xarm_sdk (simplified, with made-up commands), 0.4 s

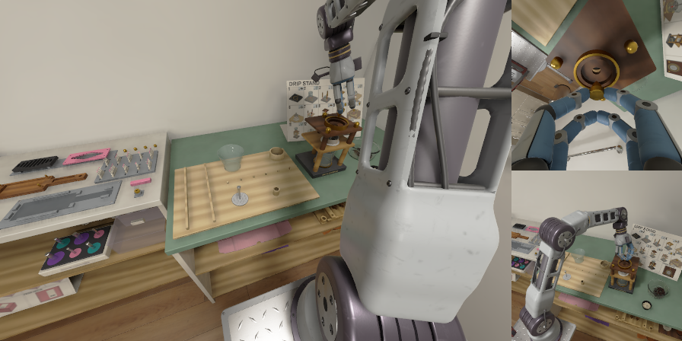R 770 -314 1077, -28 -32 -91, 76 -65 0, 17, tips 18 -16 146, 18 17 146, -18 5 141, -18 -5 142. Head -18 43. Camera 315 164 1313, 70 -23 -68, -31 -95 0
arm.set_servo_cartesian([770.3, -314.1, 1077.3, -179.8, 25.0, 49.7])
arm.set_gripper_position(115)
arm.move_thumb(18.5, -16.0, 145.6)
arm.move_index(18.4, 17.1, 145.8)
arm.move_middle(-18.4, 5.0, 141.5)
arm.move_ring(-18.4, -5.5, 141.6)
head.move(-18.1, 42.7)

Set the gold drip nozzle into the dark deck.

arm.set_servo_cartesian([770.2, -314.0, 1071.7, -180.0, 25.0, 49.6])
arm.set_gripper_position(16)
arm.move_thumb(18.5, 5.1, 135.6)
arm.move_index(18.4, -14.0, 129.8)
arm.move_middle(-18.4, -11.4, 131.3)
arm.move_ring(-18.4, 11.8, 132.3)
head.move(-18.3, 42.6)
